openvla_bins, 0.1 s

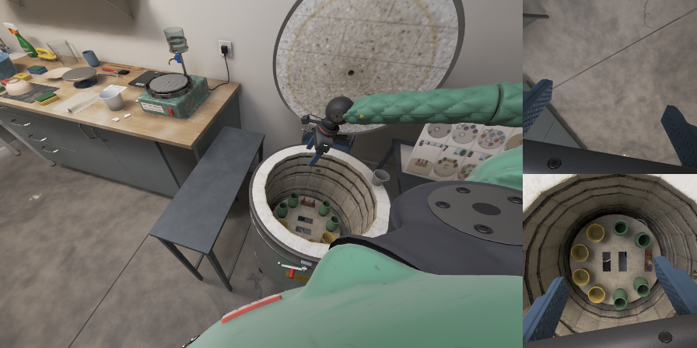R 194 -76 801, -26 60 75, 9 -76 64, 86. L -867 105 189, 0 64 77, -87 38 -32, 110. Base. Head -30 50. Camera 1268, 0 -64 -77

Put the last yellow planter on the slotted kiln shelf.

done
